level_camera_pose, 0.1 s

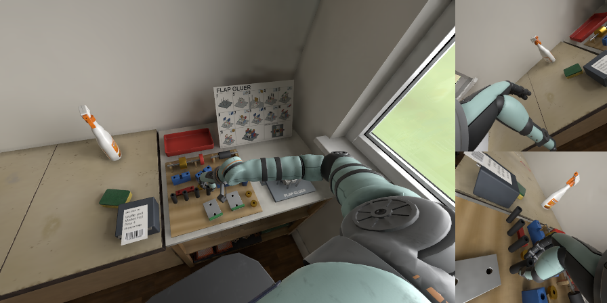R -48 615 331, 0 100 0, -88 0 48, 14, tips 13 24 105, 18 52 105, 3 50 105. L -485 355 -3, 0 100 0, 46 -1 -89, 81, tips 13 10 103, 18 -89 104, 3 -90 105. Base. Head -27 44. Camera 1385, 4 76 65, 100 -5 0
R488654333500600500412500548014t500500500i500500500m500500500 L379589249500600500546499411081t500500500i500500500m500500500 B500500500 E500500

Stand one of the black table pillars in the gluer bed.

R488654333500600500412500548000t501508498i499496499m500501499
